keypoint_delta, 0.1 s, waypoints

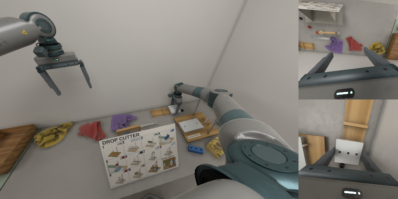R 252 720 705, 0 100 0, -23 0 97, 100. L -378 285 423, 0 100 0, -89 0 -46, 128. Base. Camera 1570, 0 65 76, 100 0 0

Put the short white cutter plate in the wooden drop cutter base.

R507466480496499514503500486 L500500500500500499500499499 B499500500
